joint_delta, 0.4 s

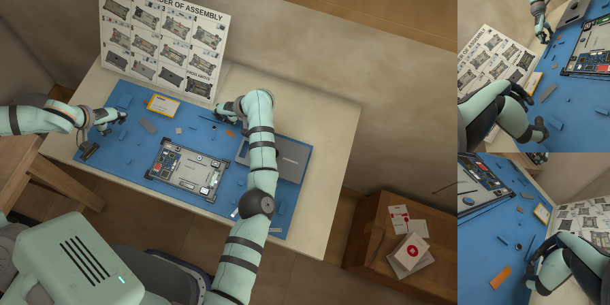R joints 88 21 -44 32 120 -92 -37, 661 -45 26, 0 0 -100, 10 100 0, 4, tips 15 27 91, 15 50 92, 6 38 53. L joints 119 91 -110 127 90 -47 55, 484 235 94, 0 0 -100, -91 42 0, 14, tips 14 -21 91, 14 -58 91, 5 -37 62. Torso joints 196. Base. Camera 197 -206 996, 35 10 -93, 36 -93 3

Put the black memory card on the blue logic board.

R584418470258587440343496t501511494i502490494m500500500 L500498500500499500502501t500500500i500500500m500500500 B500500500
